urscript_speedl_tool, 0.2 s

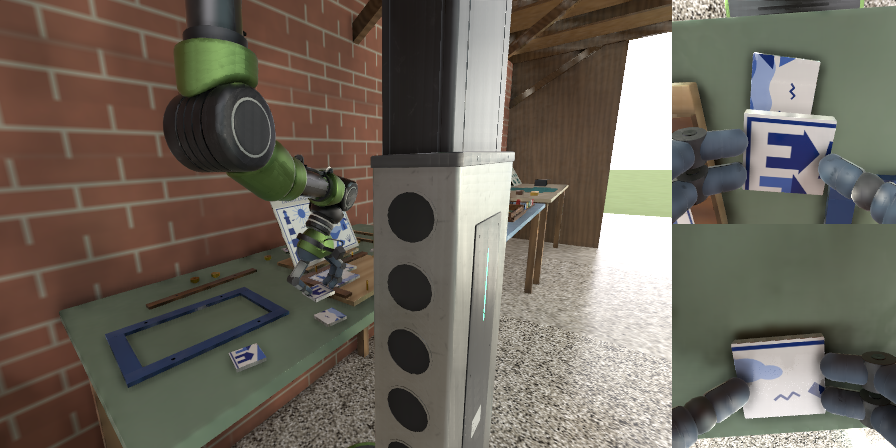R 341 351 1045, 0 100 0, 65 0 76, 42, tips 0 -29 129, 12 30 131, -12 30 131. L -51 297 657, 2 100 7, -76 6 -65, 42, tips 0 29 129, 12 -30 131, -12 -30 131. Base. Camera 358, -1 21 98, 100 3 0

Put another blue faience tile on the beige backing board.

speedl(in_tool([0.001, 0.002, 0.001, 0.00, 0.00, 0.00]), a=5) # right
rq_move(200) # right
set_thumb([0.000, 0.000, 0.000]) # right
set_index([0.000, 0.000, 0.000]) # right
set_middle([0.000, 0.000, 0.000]) # right
speedl(in_tool([-0.047, -0.163, 0.014, -0.03, 0.07, 1.74]), a=5) # left
rq_move(200) # left
set_thumb([0.000, 0.000, 0.000]) # left
set_index([0.000, 0.000, 0.000]) # left
set_middle([0.000, 0.000, 0.000]) # left
set_base([0.000, 0.000, 0.00])
